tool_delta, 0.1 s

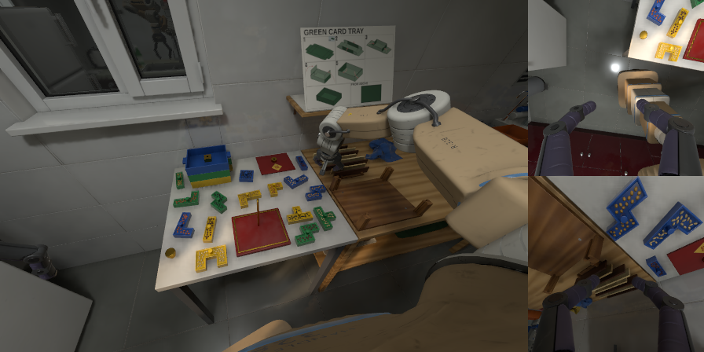R 276 522 619, 26 85 46, -87 0 50, 47, tips 0 -32 146, 0 31 147. L -379 312 93, 0 100 0, 90 0 44, 59, tips 0 38 146, 0 -38 146. Base. Head -26 43. Camera 1477, 0 68 73, 100 0 0

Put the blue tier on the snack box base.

R500499500500500500499t500500499i500500500 L499500500500500500501t500500500i500500500 B509489550
